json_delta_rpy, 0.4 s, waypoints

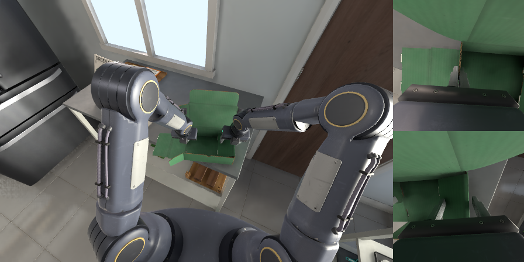R 499 -85 65, 22 11 -97, 5 -99 -10, 65. L 501 125 45, 34 1 -94, 2 -100 0, 2. Base. Head 8 52. Camera 47 10 705, 61 9 -79, 14 -99 0

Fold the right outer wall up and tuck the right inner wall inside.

{"right": {"position": {"x": 6.3, "y": -15.4, "z": -26.5}, "rotation": {"roll": -5.5, "pitch": -10.3, "yaw": -1.1}}, "left": {"position": {"x": -1.3, "y": 0.2, "z": -4.4}, "rotation": {"roll": -0.1, "pitch": 0.6, "yaw": 0.3}, "grip": 0.00}, "base": {"forward": -0.1, "left": -0.1, "turn_left": 0.0}, "head": {"pan": -0.1, "tilt": -0.1}}
